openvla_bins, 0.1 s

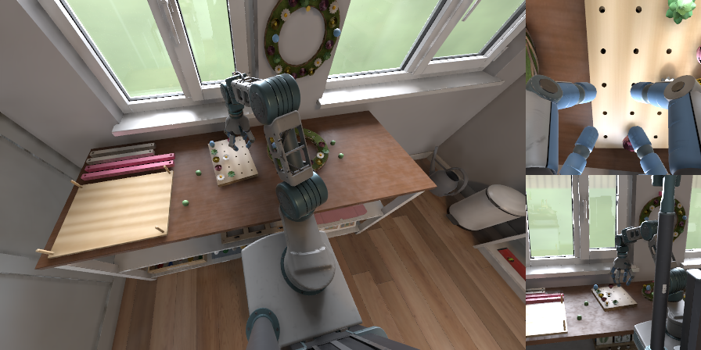R -109 -158 851, 1 57 82, -90 -35 25, 61, tips 0 -40 157, 40 0 157, 0 40 157, -41 0 157. Base. Camera 1490, 0 -57 -82

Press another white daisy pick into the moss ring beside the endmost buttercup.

112 135 125 128 128 128 97 128 128 128 128 128 128 128 128 128 128 128 128 128 128 128
